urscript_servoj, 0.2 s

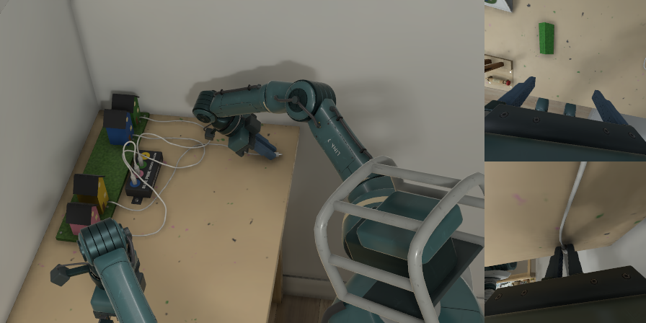R joints -63 127 16 57 120 -100 -22, 334 -592 816, -68 -7 -73, 10 -100 0, 11. L joints 124 9 -104 66 -56 97 -125, 495 27 1041, 0 0 -100, 0 -100 0, 110. Torso joints 258. Base. Camera 132 637 2134, 15 -66 -73, -99 -16 -5
servoj([-1.1002, 2.2116, 0.2761, 1.0001, 2.0900, -1.7480, -0.3914]) # right
rq_move(231) # right
servoj([2.1604, 0.1567, -1.8138, 1.1441, -0.9859, 1.6926, -2.1897]) # left
rq_move(0) # left
set_torso([0.258])
set_base([0.000, 0.000, 0.0000])

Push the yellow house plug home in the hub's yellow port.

servoj([-1.0364, 2.2002, 0.2575, 1.0330, 2.0848, -1.7458, -0.3812]) # right
rq_move(254) # right
servoj([2.1606, 0.1592, -1.8139, 1.1486, -0.9863, 1.6907, -2.1882]) # left
set_base([0.000, 0.000, -0.0001])
